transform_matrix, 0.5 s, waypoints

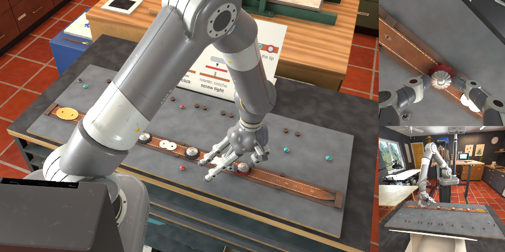R 372 -349 46, 0 0 -100, -33 94 0, 34, tips 0 -30 176, 30 125 157, 0 27 178, -30 123 158. Base. Camera -344 -231 958, 69 5 -73, 7 -100 1
matrix: -0.943 -0.333 0.000 0.372 -0.333 0.943 -0.003 -0.349 0.001 -0.003 -1.000 0.046; gripper: 0.034; thumb: 0.000 -0.030 0.176; index: 0.030 0.125 0.157; middle: 0.000 0.027 0.178; ring: -0.030 0.123 0.158
base: 0.000 0.000 0.000

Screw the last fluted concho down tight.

matrix: -0.944 -0.330 0.001 0.373 -0.330 0.944 -0.003 -0.349 0.000 -0.003 -1.000 0.046; gripper: 0.024; thumb: 0.000 -0.025 0.176; index: 0.030 0.124 0.157; middle: 0.000 0.022 0.178; ring: -0.030 0.126 0.156
